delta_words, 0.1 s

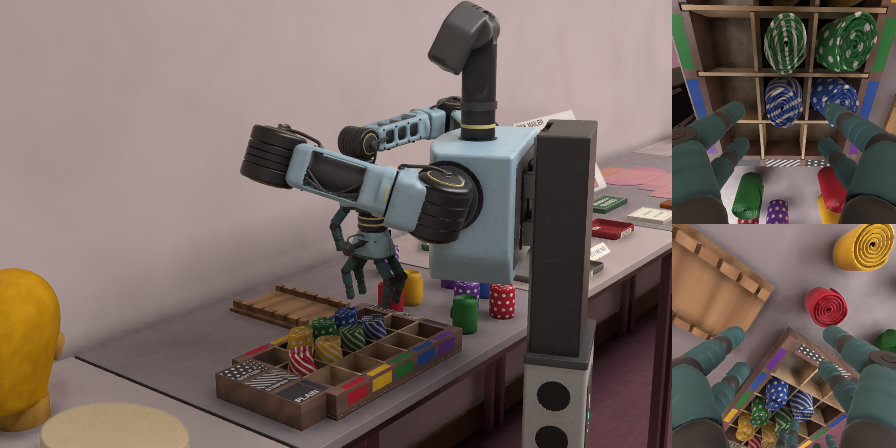R 42 545 1906, 0 100 0, 100 0 -9, 66, tips 19 -41 131, 19 41 131, -19 41 131, -19 -41 131. L 63 589 1689, 0 100 1, -77 -1 64, 66, tips 19 41 131, 19 -41 131, -19 -41 131, -19 41 131. Base. Camera 1536, 0 25 97, 100 2 0

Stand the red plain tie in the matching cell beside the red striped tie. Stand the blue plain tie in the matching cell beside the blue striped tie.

R right 0 open 1t500500500i500500500m500501500r500500500 L up 3 tipaway 0 open 1t500501500i500500500m500499500r500501500 B500500500
